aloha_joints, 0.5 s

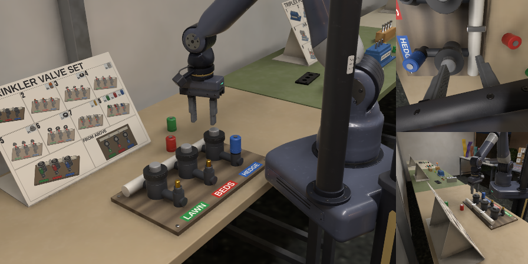R joints -39 31 103 0 46 87, 358 238 127, 0 0 -100, 75 66 0, 46. Torso joints 541. Base. Camera -670 701 646, 82 -36 -44, -42 -91 -5
[-0.673, 0.534, 1.801, 0.000, 0.807, 1.518, 0.42, 0.541, 0.000, 0.000, 0.000]

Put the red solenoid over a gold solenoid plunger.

[-0.658, 0.712, 1.559, -0.004, 0.866, 0.717, 0.42, 0.541, 0.000, 0.000, 0.000]
